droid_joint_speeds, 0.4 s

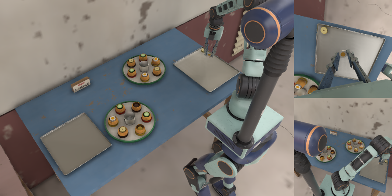R joints 47 41 21 96 -18 47 45, 476 -280 92, 0 0 -100, -89 -45 0, 29. Torso joints 379. Base. Camera -357 866 1217, 52 -41 -75, -63 -78 -1

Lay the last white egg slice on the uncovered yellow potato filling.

[-0.27, -0.31, 0.03, 0.59, 0.01, -0.28, 0.42, 0.79, 0.005, 0.000, 0.000, 0.000]
